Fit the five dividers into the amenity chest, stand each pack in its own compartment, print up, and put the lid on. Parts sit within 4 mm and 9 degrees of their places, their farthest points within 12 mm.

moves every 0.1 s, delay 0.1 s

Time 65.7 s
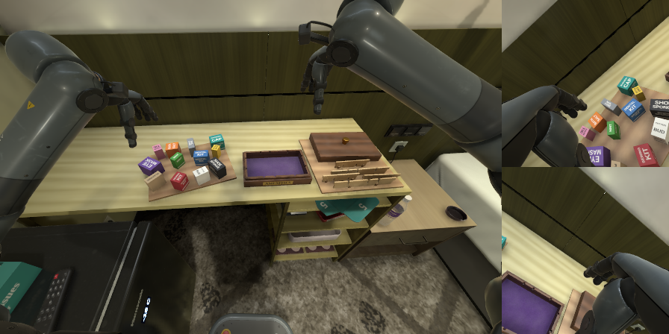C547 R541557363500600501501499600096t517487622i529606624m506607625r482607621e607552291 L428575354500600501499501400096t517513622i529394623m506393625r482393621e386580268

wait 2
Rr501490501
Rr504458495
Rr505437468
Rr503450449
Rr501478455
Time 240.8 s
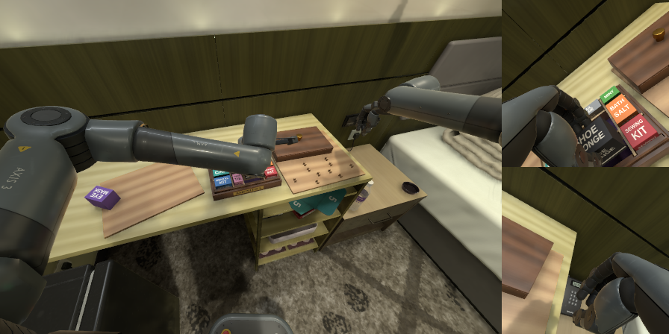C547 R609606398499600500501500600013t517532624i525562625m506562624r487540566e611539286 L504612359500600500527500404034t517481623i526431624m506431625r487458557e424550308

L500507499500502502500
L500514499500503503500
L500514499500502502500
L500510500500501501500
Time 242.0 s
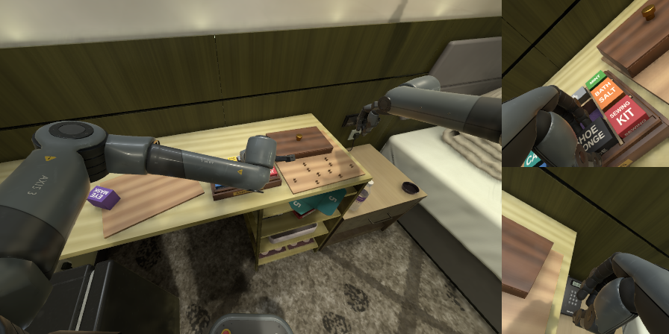C547 R609606398499600500501500600013t517532624i525562625m506562624r487540566e611539286 L504626359497600499524500403034t517481623i526431624m506431625r487458557e426557309

hold
hold
L499499500t500496500i500502500m500503499
Lt500499500i500501500m500501500
L500499500t500501500i500499500m500499500
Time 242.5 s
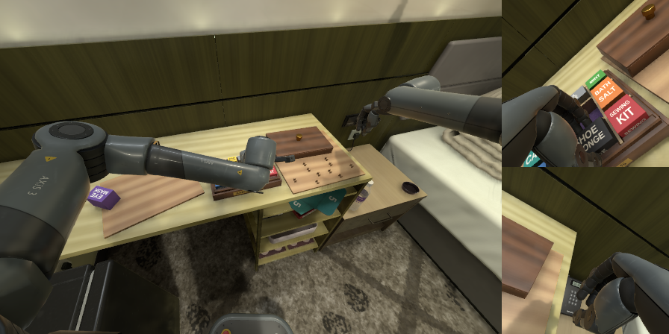C547 R609606398499600500501500600013t517532624i525562625m506562624r487540566e611539286 L504626359497600500524500403035t516482624i526430625m506431625r487458557e426557309

Lt500501500i500498500m500498500
Lt500502500i500497500m500497500
L500497500t500503500i500497500m500497500
L499485500t500508500i501491500m500489500r500501503e498488500
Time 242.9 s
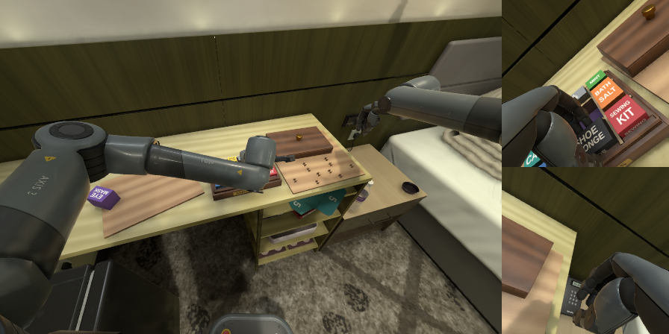C547 R609606398499600500501500600013t517532624i525562625m506562624r487540566e611539286 L504625359497600500524500403040t516484623i526427625m506428625r487458557e426557309

L496473499t500512500i501486500m500484499r500501505
L481470497500497500500t500515500i502483500m500482499r500501505
L464475494500494500500t500512500i501486500m500487500r500501506
R499499500 L452484492500490500500t500505500
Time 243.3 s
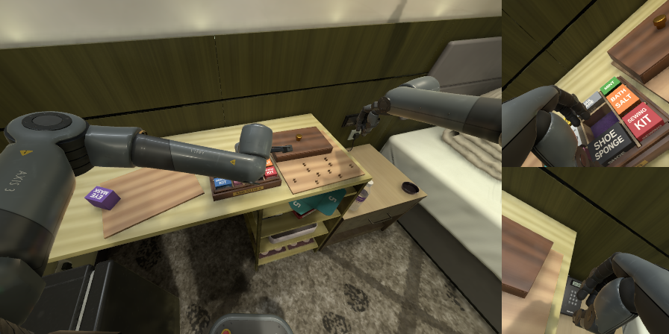C547 R609606398499600500501500600013t517532624i525562625m506562624r487540566e610539286 L493613357497600500530501405077t516501624i528408625m506407625r487460564e418550306

R498499501 L446493491500487500500m500497500r500500503e463491480
Re499499501 L446499491499486500500e465492477
L447500491499486500500r500500501e468494477
R501499499 L448500491500486500500e469494475
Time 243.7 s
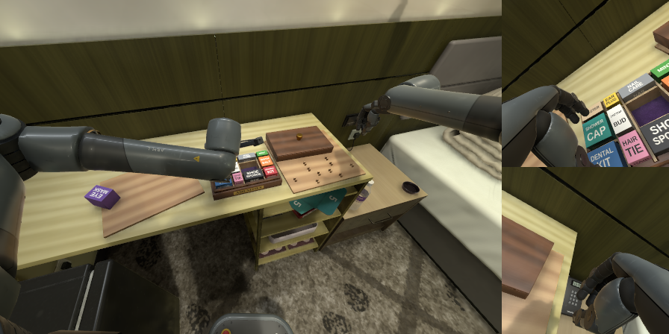C547 R609606398499600500501500600013t517532624i525562625m506562624r487540566e610539286 L470612353498600499549500413078t516501624i528406625m506406625r487460566e403547297

L447501490500486500500e471494473
L446500490500486500500e471493470
L447500491500486500500e476492471
L447500491499486500500
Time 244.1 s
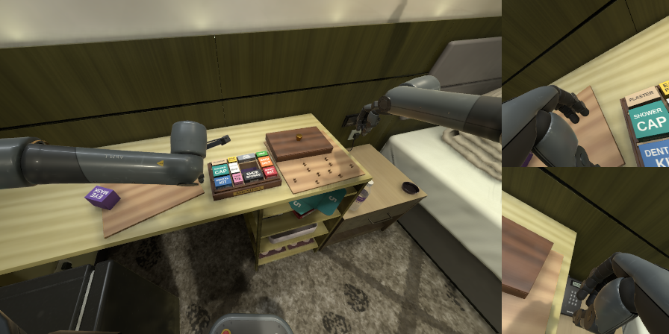C547 R609606398499600500501500600013t517532624i525562625m506562624r487540566e611539286 L450612350499600500564500423078t516501624i528406625m506406625r487460567e390544284

L447500491499486500500
L447500491500487500500
L447499491500487501500
L447499491500486501500
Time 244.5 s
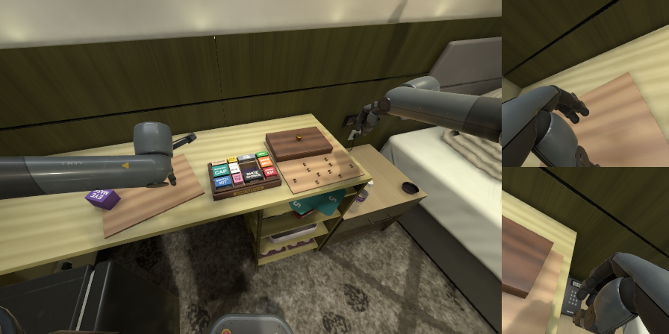C547 R609606398499600500501500600013t517532624i525562625m506562624r487540566e610539286 L427612346499600499578500438078t516501624i528406625m506406625r487460567e382541270

L447500491500486500500
L447500491500486500500
L447500491500486500500
L447500491501486500500
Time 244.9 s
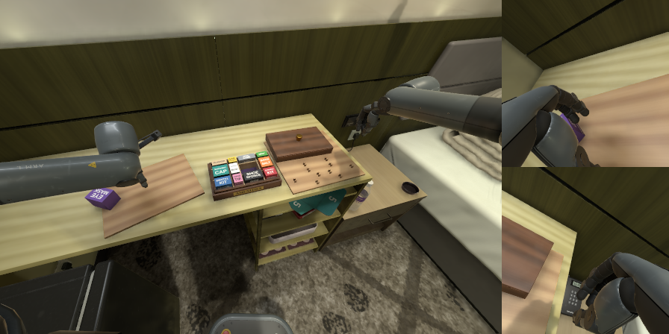C547 R609606398499600500501500600013t517532624i525562625m506562624r487540566e610539286 L401613341500600499591499458078t516501624i528406625m506406625r487460567e379537258

L447501491501487500500
L449505491500489500500
L453510492500491501500
L467517494500494501500
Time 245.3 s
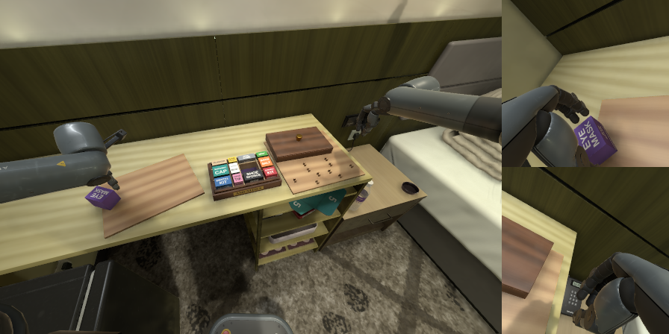C547 R609606398499600500501500600013t517532624i525562625m506562624r487540566e610539286 L382615338501600500596499471078t516501624i528406625m506406625r487460567e378535250

L483521497
L494514499
hold
R501500500
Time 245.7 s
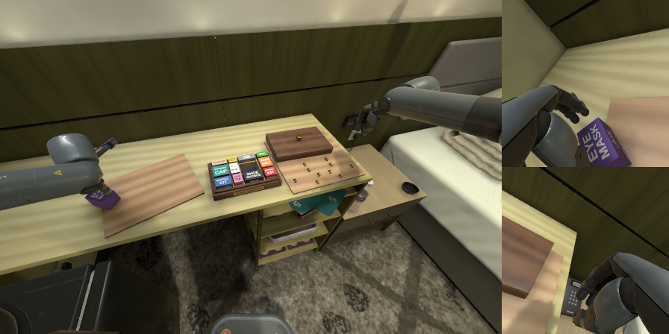C547 R609606398499600500501500600013t517532624i525562625m506562624r487540566e610539286 L378621337500600500596500473078t516501624i528406625m506406625r487460567e377536250

hold
L500500500
hold
L499502500
L499505499501500500500
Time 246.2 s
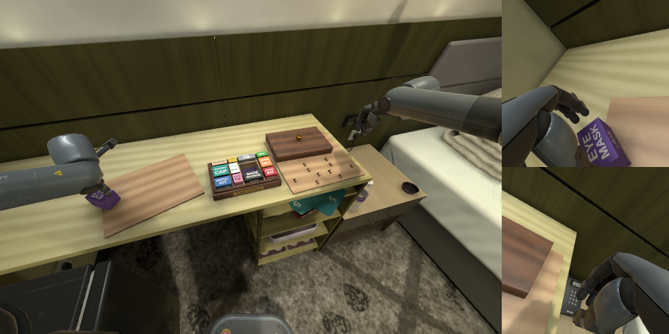C547 R609606398499600500501500600013t517532624i525562625m506562624r487540566e610539286 L378621337500600500596500473078t516501624i528406625m506406625r487460567e377536250

L499508499
L500509499
L500509500
L500507500
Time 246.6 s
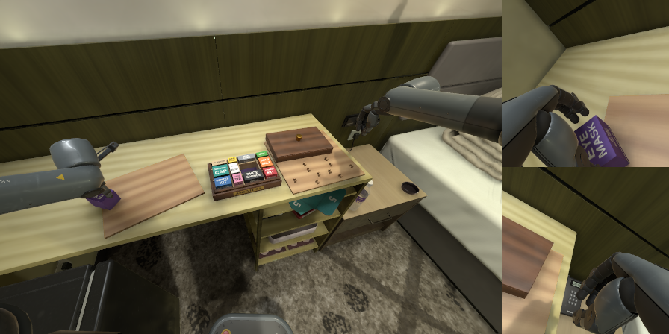C547 R609606398499600500501500600013t517532624i525562625m506562624r487540566e610539286 L377624337500600501596500473078t516501624i528406625m506406625r487460567e377537251

L500505500
hold
hold
hold
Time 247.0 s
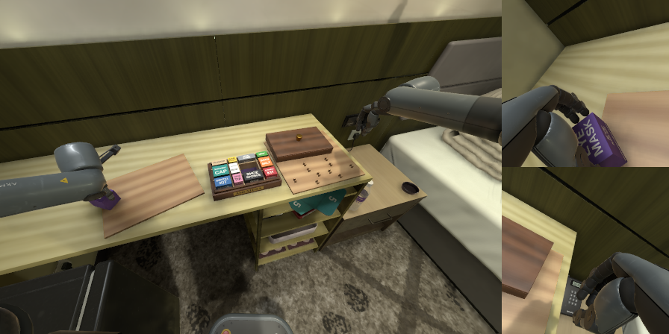C547 R609606398499600500501500600013t517532624i525562625m506562624r487540566e610539286 L377626337500600500596500473078t516501624i528406625m506406625r487460567e377538251

hold
Lt500498500i500502500m500503500
Lt500496500i500504500m500505500
Lt500496500i500505500m500505500
Lt500496500i500505500m500505500
Lt500496500i500505500m500505500
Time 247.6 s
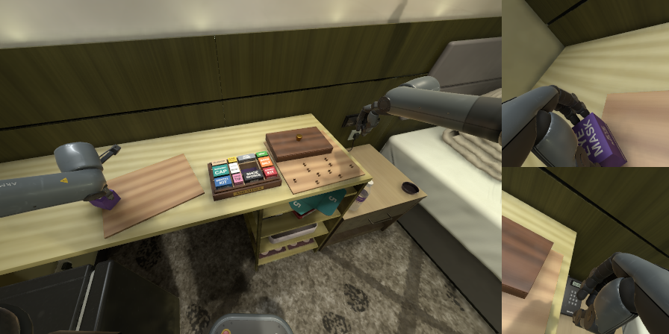C547 R609606398499600500501500600013t517532624i525562625m506562624r487540566e610539286 L377626337500600501596500473068t516496624i527412625m506412625r487460567e377538251

Lt500496500i500505500m500505500
Lt501500500i500500499m500501500
Lt500495500i500501500m500501499r500500499
Lt500491500i500502500m500503499r500500497
Li500503501
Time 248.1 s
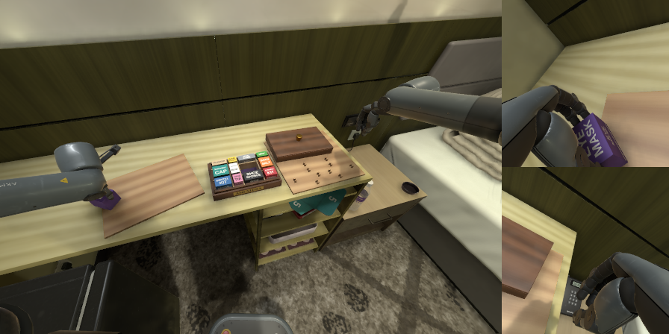C547 R609606398499600500501500600013t517532624i525562625m506562624r487540566e610539286 L377626337500600500596500473065t517495624i527413624m506413624r487460565e377538251

L500498500t500491500i500505500m500505500r500500497
L500487500t501492500r500500497
L500474500r500500497
L503461501500501500500r500500497
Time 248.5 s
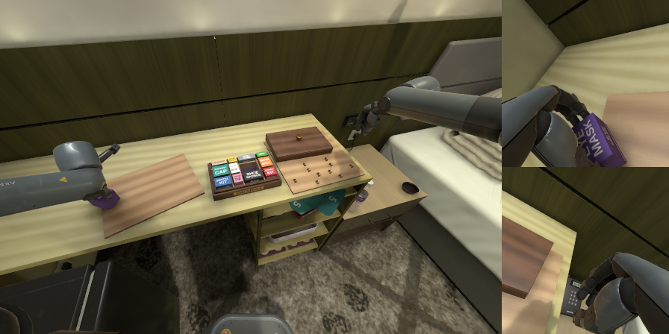C547 R609606398499600500501500600013t517532624i525562625m506562624r487540566e611539286 L378622337500600501596500473064t516494623i527414625m506414624r487460562e377536249

L510455502500503500500
L524461506500510500500r500499497
L538473511499518500500
L545486513499525500500
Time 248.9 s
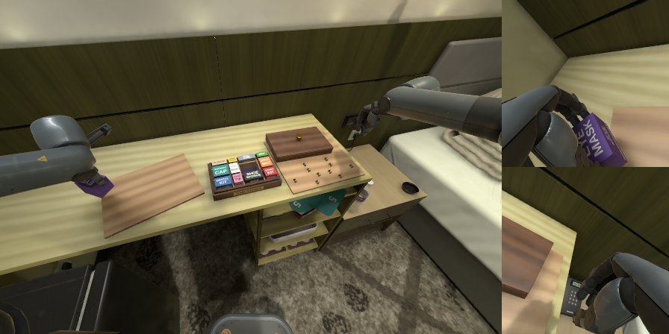C547 R609606398499600500501500600013t517532624i525562625m506562624r487540566e610539286 L385606339500600501593500463064t517494623i527414624m506414625r487459558e378533247

L546495513500529499500r500499499
L546499513500530499500
L546499512500531500500
L547500512500531500500
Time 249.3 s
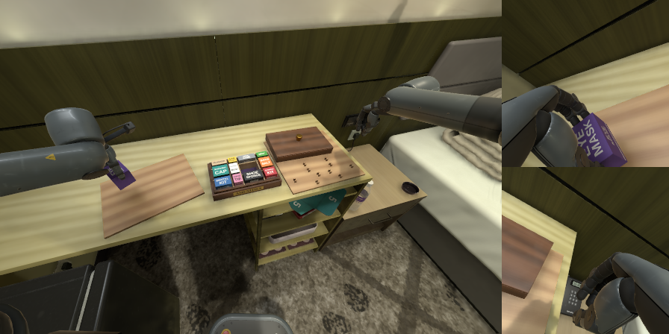C547 R609606398499600500501500600013t517532624i525562625m506562624r487540566e610539286 L405603345500600500569500428064t517494623i527414624m506414625r487458557e378533249

L547501513500531499500e502501512
L546500513500530499500
L546499513500530499500
L546500512500531499500
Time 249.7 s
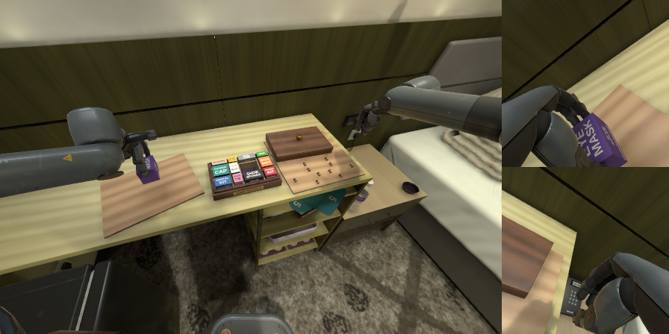C547 R609606398499600500501500600013t517532624i525562625m506562624r487540566e610539286 L427603351500600499524499403064t517494623i527414624m506414625r487458557e379534256

L546500513501531499500
L546500513501531499500
L546500513500531499500
R500500500 L547500513500530500500
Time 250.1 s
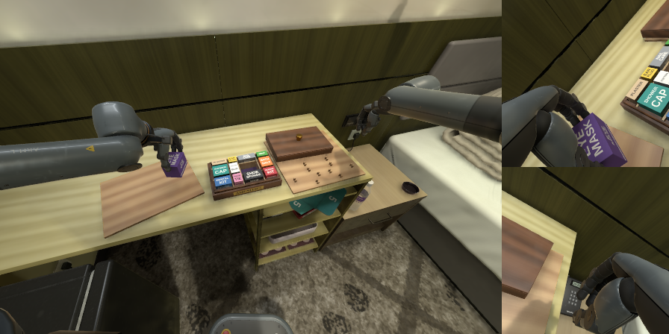C547 R609606398499600500501500600013t517532624i525562625m506562624r487540566e611539286 L445603356500600500483500401064t517494623i527414624m506414625r487458557e382537267

L547499513500530500500e514501531
L546499512500531499500
L546499512501531499500
L546500512501531499500
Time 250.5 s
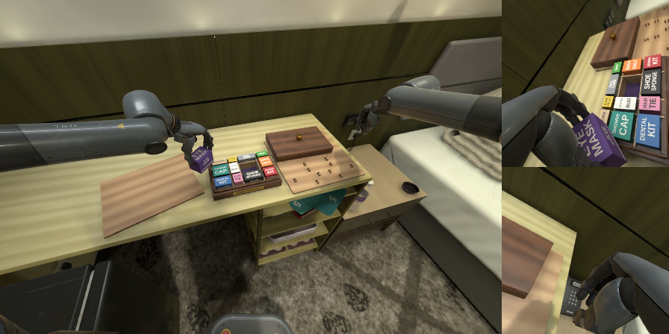C547 R609606398499600500501500600013t517532624i525562625m506562624r487540566e610539286 L465603361500600499441500419064t517494623i527414624m506414625r487458557e389538281

L546500513501531500500
L546500513501530500500
L547502513500529500500
L547507512500524500500e540515533
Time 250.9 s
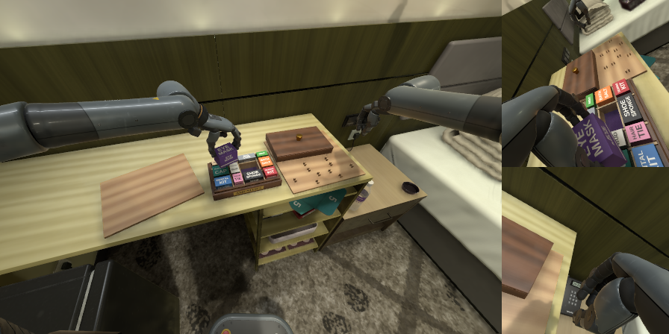C547 R609606398499600500501500600013t517532624i525562625m506562624r487540566e610539286 L488603368500600500409500458064t517494623i527414624m506414625r487458557e403543297

L543512511501517500500t499491500r500499499e538512526
L527518507501508500500
L512519502
R498498500 L501512500
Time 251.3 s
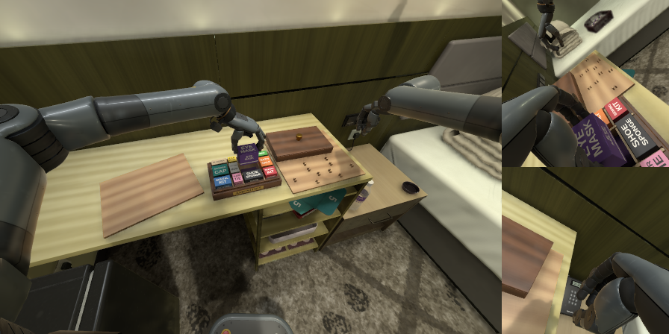C547 R609606398499600500501500600013t517532624i525562625m506562624r487540566e610538285 L501610371500600500404500473064t515494623i527414624m506414625r486457556e414548304

hold
hold
L500500500t502492500
R502500499 L501500500500501500500
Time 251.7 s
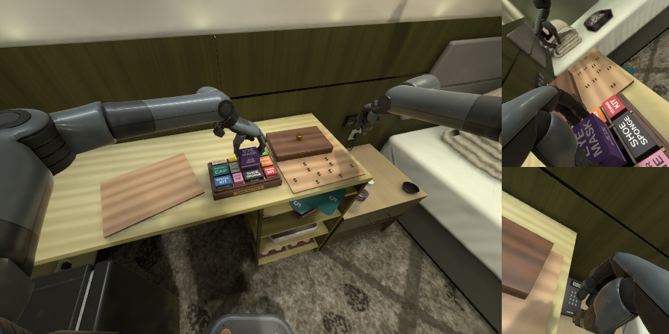C547 R609605398499600500501500600013t517532624i525562625m506562624r487540566e610538286 L501611371500600500404500473064t515494623i527414624m506414625r486457556e415549305

R501500499 L501500500
L500504499501500500500
L500512497502500499500
L500515497
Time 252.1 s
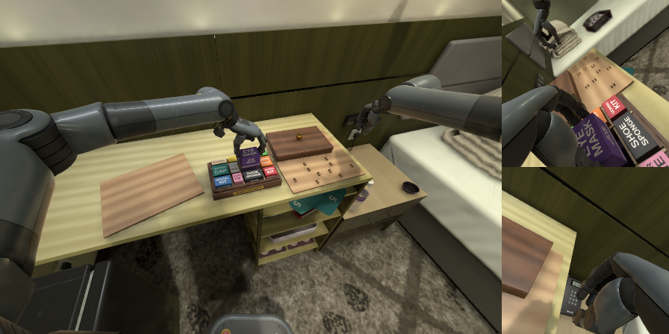C547 R609606398499600500501500600013t517532624i525562625m506562624r487540566e610538286 L501612371500600501404501473064t517494623i527414624m506414625r486457556e414550304

L500512498501500500500
L501510499
L501511499
L500512500
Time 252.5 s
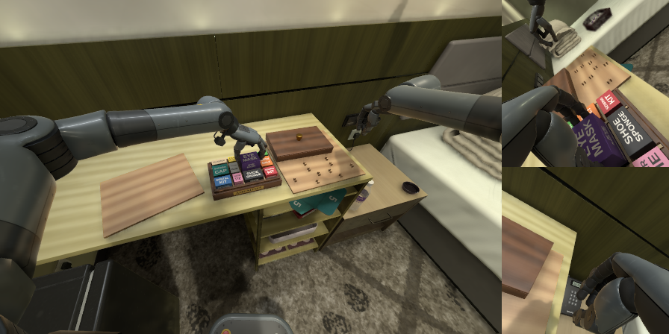C547 R609606398499600500501500600013t517532624i525562625m506562624r487540566e610538286 L501618370501600502404501473064t517494623i527414624m506414625r486457556e414552304

L499511500
L500509500
hold
L500501499
